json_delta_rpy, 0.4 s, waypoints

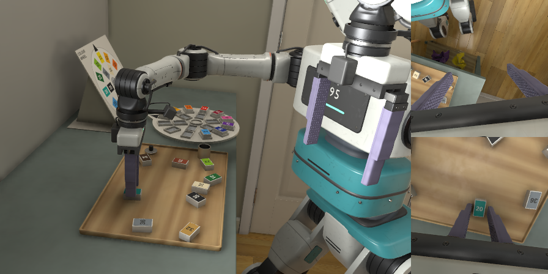R 557 -160 38, 0 0 -100, 37 93 0, 37. L 319 222 285, 0 0 -100, 0 100 0, 128. Base. Camera 760 633 551, -40 -82 -41, -91 40 8

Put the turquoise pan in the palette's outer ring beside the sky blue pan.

{"right": {"position": {"x": -0.1, "y": 0.0, "z": -10.6}, "rotation": {"roll": 0.0, "pitch": -0.1, "yaw": 0.0}, "grip": 0.17}, "left": {"position": {"x": 0.1, "y": 0.0, "z": 0.3}, "rotation": {"roll": 0.1, "pitch": -0.1, "yaw": 0.0}}, "base": {"forward": -0.5, "left": 0.0, "turn_left": 0.0}}
